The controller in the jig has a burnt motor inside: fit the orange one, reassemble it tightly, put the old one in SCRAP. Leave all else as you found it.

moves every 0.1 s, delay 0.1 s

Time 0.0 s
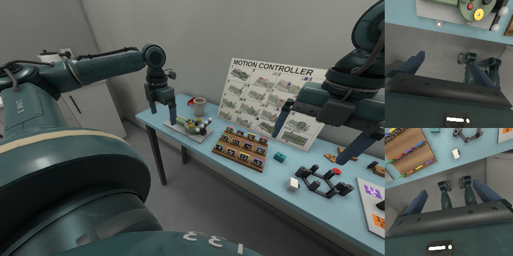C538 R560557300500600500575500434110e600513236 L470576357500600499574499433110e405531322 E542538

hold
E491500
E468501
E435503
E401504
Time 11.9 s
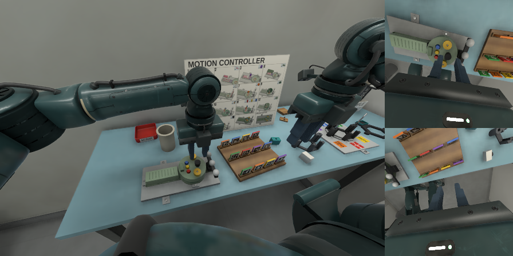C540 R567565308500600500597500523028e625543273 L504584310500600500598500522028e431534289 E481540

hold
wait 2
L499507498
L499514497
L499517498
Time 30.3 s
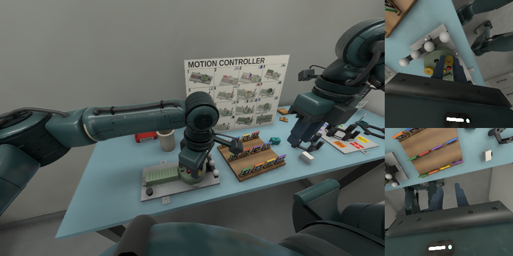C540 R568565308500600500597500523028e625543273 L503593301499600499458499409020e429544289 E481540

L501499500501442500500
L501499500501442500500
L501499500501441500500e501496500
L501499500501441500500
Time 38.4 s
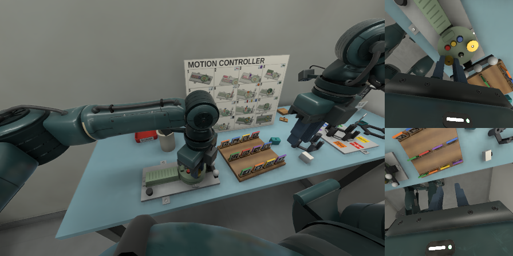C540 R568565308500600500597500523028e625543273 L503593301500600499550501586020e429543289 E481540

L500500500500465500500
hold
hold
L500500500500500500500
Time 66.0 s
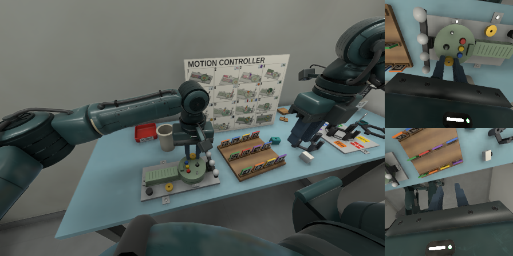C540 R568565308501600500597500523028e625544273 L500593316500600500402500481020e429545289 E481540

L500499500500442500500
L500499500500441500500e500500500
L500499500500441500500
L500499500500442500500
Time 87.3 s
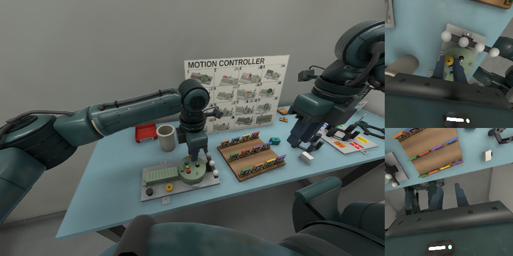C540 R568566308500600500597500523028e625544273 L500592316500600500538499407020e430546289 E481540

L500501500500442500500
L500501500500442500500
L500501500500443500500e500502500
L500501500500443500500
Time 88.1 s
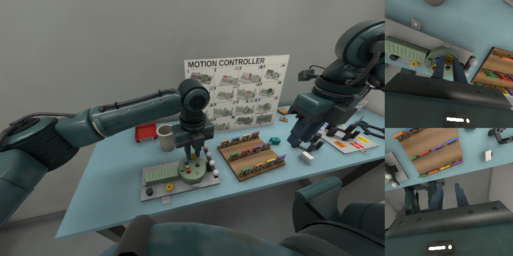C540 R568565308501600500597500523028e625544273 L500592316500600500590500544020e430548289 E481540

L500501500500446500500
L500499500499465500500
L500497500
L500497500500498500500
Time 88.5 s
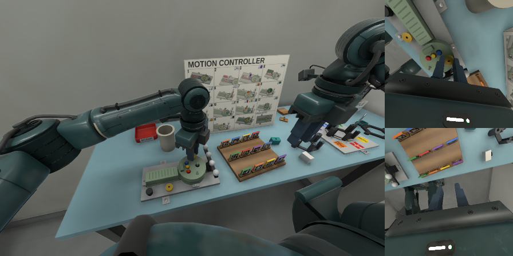C540 R568565308501600500597500523028e625544273 L500592316500600499548501588020e430549289 E481540

hold
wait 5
L500501500
Le499497500
hold
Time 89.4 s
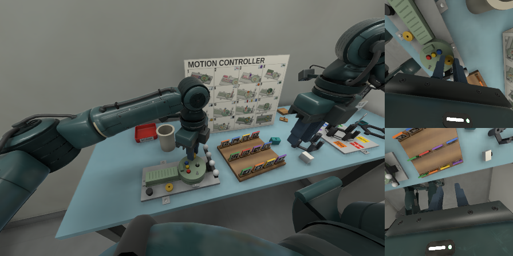C540 R568565308501600500597500523028e625544273 L500591316500600499548500588020e430549289 E481540

L500499500
L500498500
L500490500
L497482500500503500500e497483501
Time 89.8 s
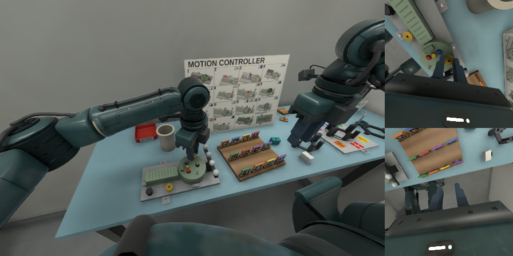C540 R568565308501600500597500523028e625544273 L500591316500600499548500588020e430548289 E481540

L486481498500516500500e487479498
L471486497500531500500e473485494
L459497495500544500500e462498490
L454507495500550500500e458507487
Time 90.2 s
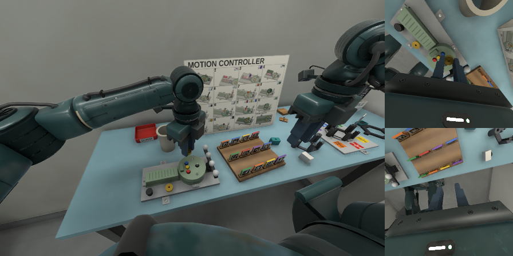C540 R568566308500600500597500523028e625544273 L494585315500600500566500575020e424542288 E481540

L462520496499543500500e465512487
L474530497499529500500e475517489
L487533498500515501500
L496529499
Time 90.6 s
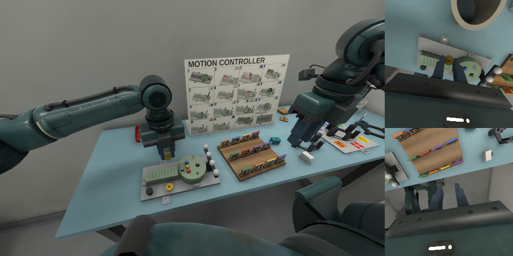C540 R568565308501600500597500523028e625543273 L479591313501600499596500527020e410545283 E481540

L500521499
L501514500
L500508500
L500505500
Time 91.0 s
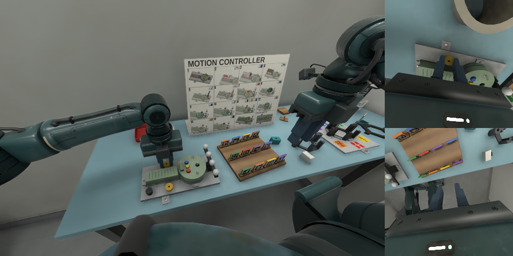C540 R568565308501600500597500523028e625543273 L477600313500600500598500522020e409550282 E481540

hold
hold
hold
L500504500
L500505500
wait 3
L500506500499500500510
L500506500500500500508
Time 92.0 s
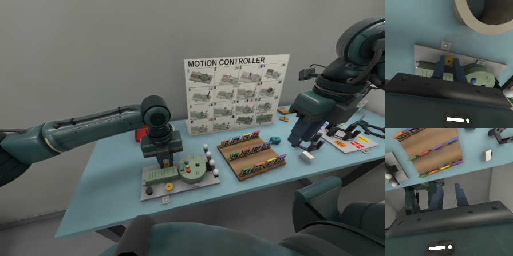C540 R568565308500600500597500523028e625543274 L477601313500600500598500522020e409551282 E481540

L500504500500500500500
L500499500
hold
hold
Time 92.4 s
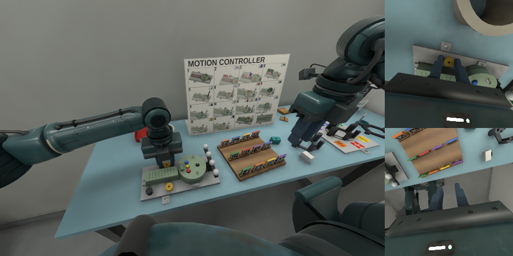C540 R568565308501600500597500523028e625543273 L477602313500600499598500522028e409552282 E481540

L500494500
L500489500
L500487500
L500488500
L500492500
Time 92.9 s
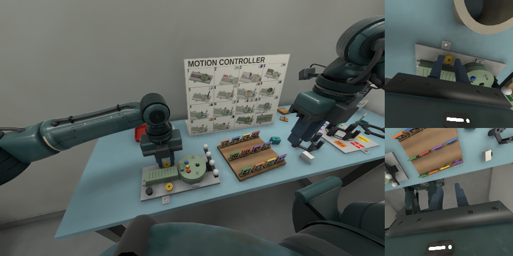C540 R568565308501600500597500523028e625543273 L477599313500600499598500522028e409550282 E481540

hold
hold
hold
L501491500500501500540
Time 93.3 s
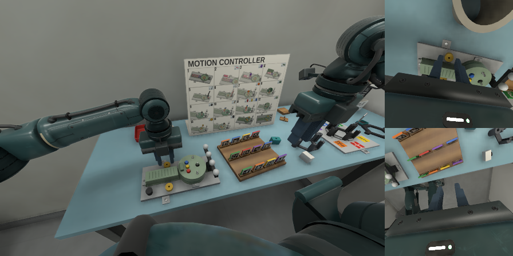C540 R568565308501600500597500523028e625543273 L477597313500600499598500522028e409549283 E481540

L503481499500504500540
L507474498500515500540
L512476497500527500540
L517484496500536500540
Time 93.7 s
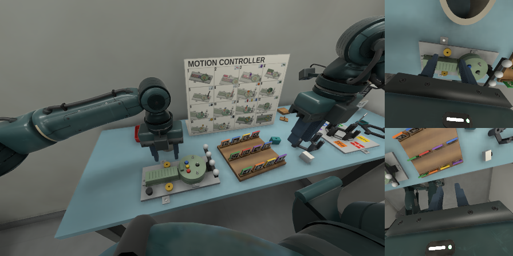C540 R568565308501600500597500523028e625543273 L479589313500600499600500508055e410546283 E481540

L521492495500542500540e516493507
L523497495500547500536e518495507
L524498495500551500500e518496506
L525498494500553500500
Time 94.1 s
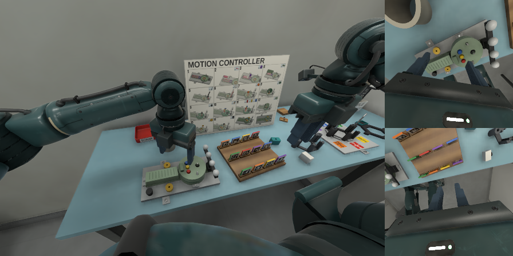C540 R568565308500600500597500523028e625544273 L488586310500600500585500448091e417543286 E481540

L525498494500552500500
L522502495500545500500
L516508497500534499500
L509511498500519499500
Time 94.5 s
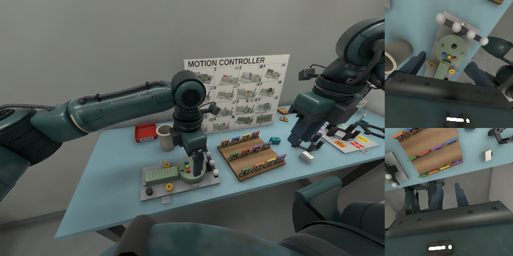C540 R568565308501600500597500523028e625544273 L498586308500600499533500406105e425542289 E481540

L503510499500508500500
L501507499
L500504500
hold
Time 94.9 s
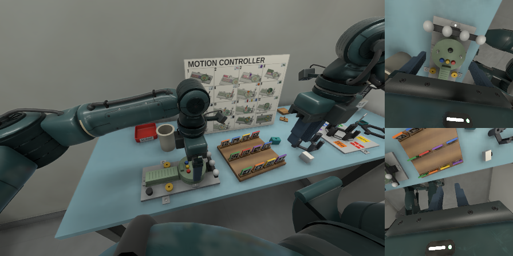C540 R568565308501600500597500523028e625543273 L499590308500600499521499402105e427545289 E481540

hold
hold
L500509500
L500517500
L500519500
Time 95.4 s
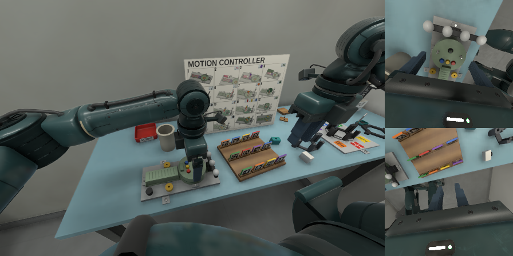C540 R568565308500600500597500523028e625544273 L499591308500600500522499402105e427546289 E481540

L500515500
L500510500
L500505500
L500502500
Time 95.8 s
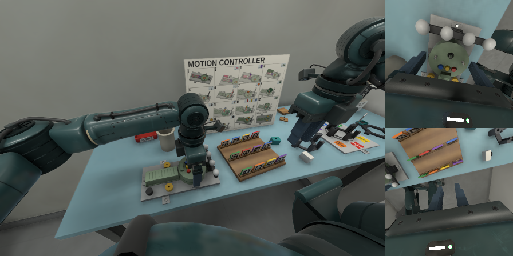C540 R568565308501600500597500523028e625543273 L499597308500600499522499402105e426549289 E481540

hold
hold
hold
L500500500500500500496
L500499500
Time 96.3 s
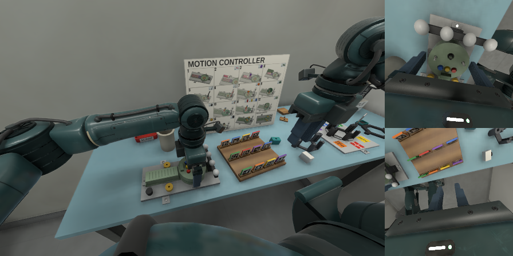C540 R568565308501600500597500523028e625543273 L499598308500600499522499402105e426549289 E481540

hold
L500499500500500500496
hold
L500500500500500500496
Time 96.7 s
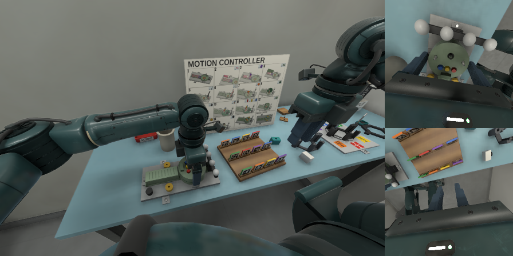C540 R568565308501600500597500523028e625543273 L499598308500600499522499402097e426549289 E481540

hold
L500500500500500500496
hold
L500500500500500500496
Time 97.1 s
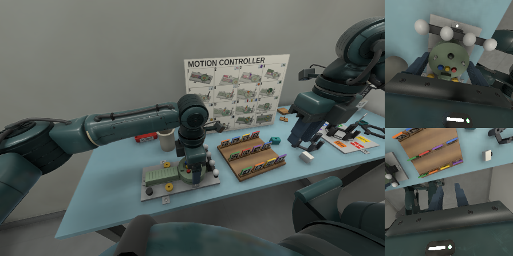C540 R568565308501600500597500523028e625543273 L499598308500600499522499402089e426549289 E481540

hold
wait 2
L500491500
L500481500
L499474500
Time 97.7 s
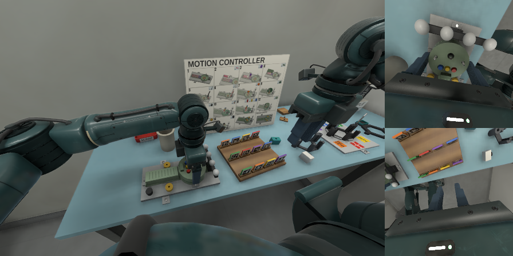C540 R568565308501600500597500523028e625544273 L499597308500600499522499402089e426549289 E481540

L497472500e498482501
L490471498
L480472497e482477495
L467481495e469479490
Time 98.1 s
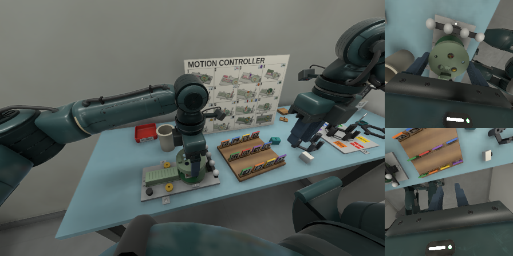C540 R568565308500600500597500523028e625544273 L497585308500600500521500402089e425542288 E481540

L458488494e459486485
L451495493
L449499493
L447502492
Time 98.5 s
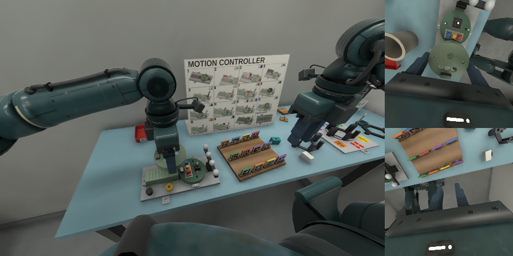C540 R568565308500600500597500523028e625544273 L481579305500600500522500402089e410536283 E481540

L447502492
L446503492
L448505493
L452511493
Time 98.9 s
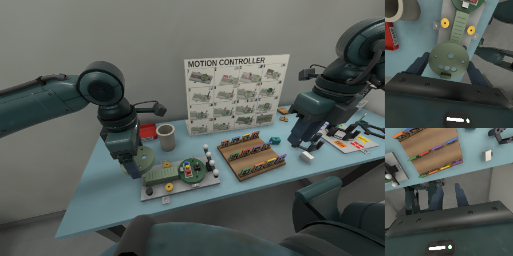C540 R568565308500600500597500523028e625544273 L459580302501600500522499402089e392539271 E481540

L459518494e472510469
L473526496e483511478
L486531498e489513486
L495534500
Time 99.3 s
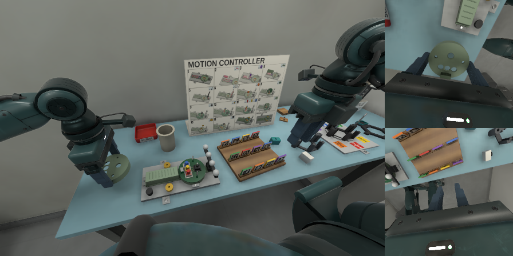C540 R568565308500600500597500523028e625544273 L442588300500600499522499402089e380544259 E481540

L499531500
L500526500
L500522500
L500516501
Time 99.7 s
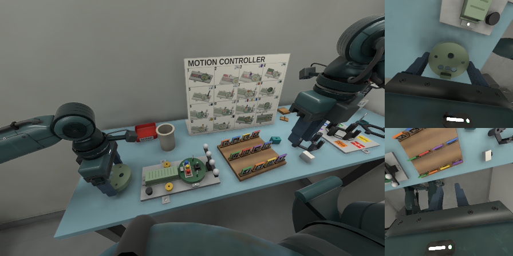C540 R568564308501600500597500523028e625543274 L441600300500600499521499402089e379549257 E481540

L501511500
L500506500
L500503500
hold
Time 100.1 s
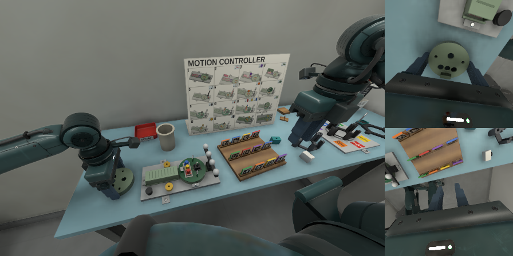C540 R568564308500600500597500523028e625543274 L441604300500600499522499402089e379552257 E481540

L500504500
hold
hold
L500504500500500500516
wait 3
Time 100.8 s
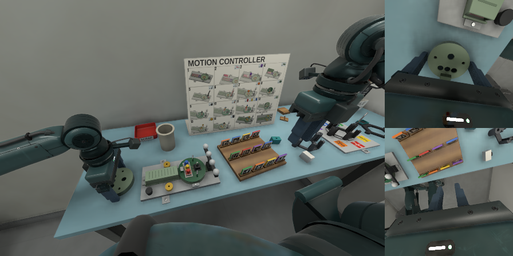C540 R568564308501600500597500523028e625543273 L441605300500600499521499402103e379552257 E481540

hold
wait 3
L500491500
L500482500
L500478500
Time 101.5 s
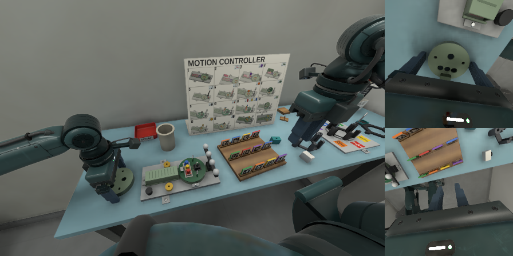C540 R568564308501600500597500523028e625543274 L441604300500600499522499402105e379552257 E481540

L500479500
L500487499
hold
L500500500
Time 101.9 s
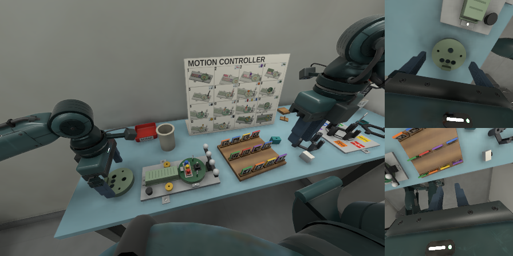C540 R568564308501600500597500523028e625543274 L441596300500600500521500402105e379548257 E481540

hold
L500498500500500500460
L501490500501500500460
L503479500501500500460
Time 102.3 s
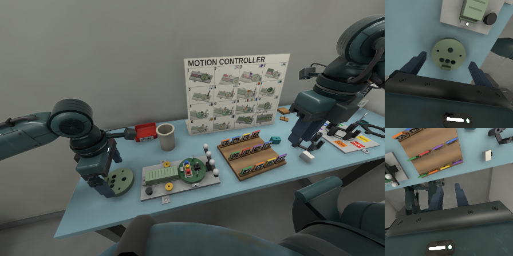C540 R568564308501600500597500523028e625543274 L441596300500600499522499402098e379548257 E481540

L513469502500500500460
L525466503499500500460e517480522
L539474505500500500460e526480530
L548484506500500500465e532488534
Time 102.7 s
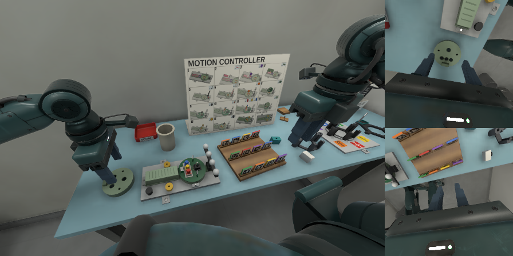C540 R568565308501600500597500523028e625543273 L446585300500600500522500402062e382543262 E481540

L553494507e539494536
L555496508e543493534
L556500507
L555501507
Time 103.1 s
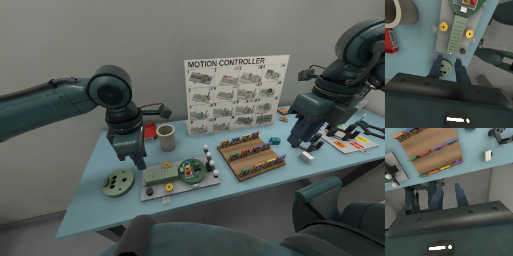C540 R568565308501600500597500523028e625544273 L467581303500600499522500402027e398539276 E481540

L549507506
L541513505
L525516503
L510514502
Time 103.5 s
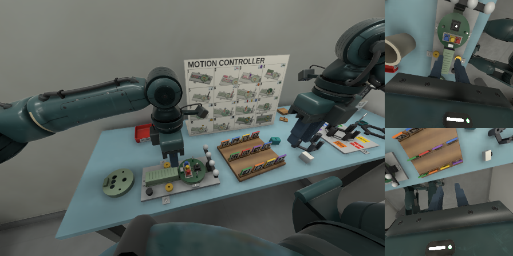C540 R568565308501600500597500523028e625544273 L488584305500600499522499402027e416539286 E481540

L501510501
L500506500
hold
hold
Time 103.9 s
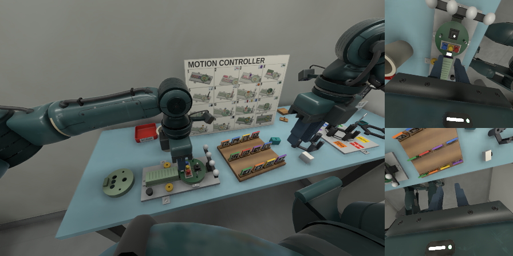C540 R568565308501600500597500523028e625544273 L491588306500600500522500402027e418542286 E481540

hold
L500507500
L500515500
L500520500
L500519500
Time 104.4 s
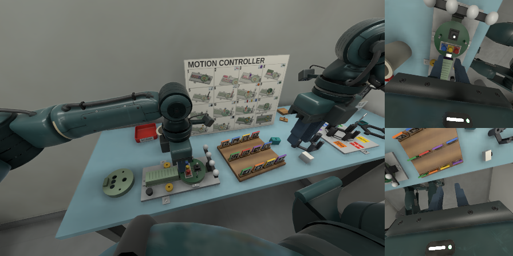C540 R568565308500600500597500523028e625544273 L491591306500600500522500402027e418543286 E481540

L500514500
L500509500
L500505500
hold
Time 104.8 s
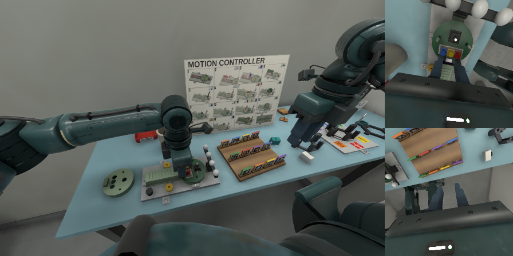C540 R568565308500600500597500523028e625544273 L491597306500600500522500402027e418547286 E481540

L500501500
hold
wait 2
L500499501500500500480
L500498501
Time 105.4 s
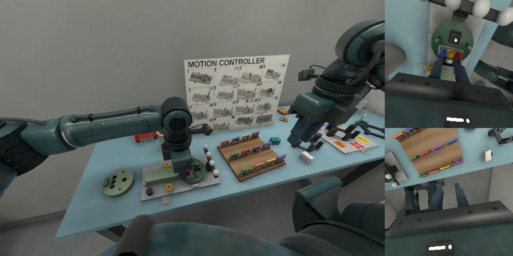C540 R568565308501600500597500523028e625544273 L491598306500600500522500402027e418547286 E481540

hold
hold
hold
L500492500
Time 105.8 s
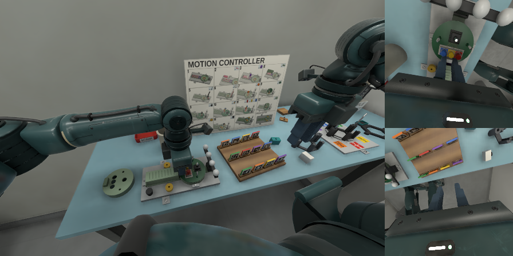C540 R568565308501600500597500523028e625544273 L491598306500600500522500402013e418547286 E481540

L500484500
L500478499
R498500500 L500477499e500486500
R490503500 L500476500e501485500
